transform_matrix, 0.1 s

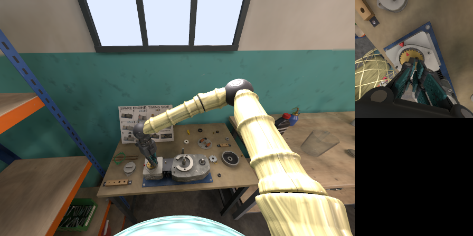R 553 110 930, -15 -14 -98, 71 -71 0, 7. Camera 136 -7 1578, 79 -6 -61, -7 -100 0
matrix: 0.692 0.706 -0.148 0.553 0.692 -0.708 -0.142 0.110 -0.205 -0.004 -0.979 0.930; gripper: 0.007

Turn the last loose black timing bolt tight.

matrix: 0.928 0.316 -0.196 0.548 0.310 -0.949 -0.061 0.118 -0.205 -0.004 -0.979 0.929; gripper: 0.000
